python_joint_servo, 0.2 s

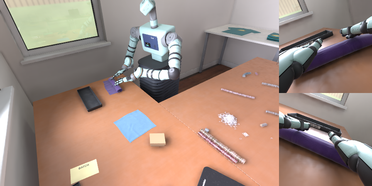R joints 19 22 -42 122 4 -84 106, 458 -58 11, 35 39 -85, 92 -33 23, 23, tips 47 87 62, 23 120 82, 4 126 89. L joints 54 47 -71 114 16 -51 112, 479 14 9, 11 -51 -85, -95 19 -24, 25, tips 46 -87 62, 22 -120 81, 4 -129 86. Torso joints 181. Base. Camera 1109 990 714, -52 -63 -57, -75 66 -5
right.servo_j([0.327, 0.383, -0.726, 2.137, 0.072, -1.462, 1.843])
right.gripper.move(0.023)
right.move_thumb(0.047, 0.087, 0.062)
right.move_index(0.023, 0.120, 0.082)
right.move_middle(0.004, 0.126, 0.089)
left.servo_j([0.938, 0.817, -1.242, 1.995, 0.287, -0.893, 1.955])
left.gripper.move(0.025)
left.move_thumb(0.046, -0.087, 0.062)
left.move_index(0.022, -0.120, 0.081)
left.move_middle(0.004, -0.129, 0.086)
torso.move(0.181)
base.move(0.000, 0.000, 0.000)

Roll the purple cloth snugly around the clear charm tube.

right.servo_j([0.326, 0.382, -0.734, 2.093, 0.039, -1.420, 1.856])
right.move_thumb(0.047, 0.087, 0.063)
right.move_middle(0.003, 0.128, 0.086)
left.servo_j([0.935, 0.799, -1.250, 1.941, 0.264, -0.837, 1.933])
left.gripper.move(0.024)
left.move_thumb(0.046, -0.087, 0.063)
left.move_index(0.023, -0.120, 0.082)
left.move_middle(0.004, -0.130, 0.084)
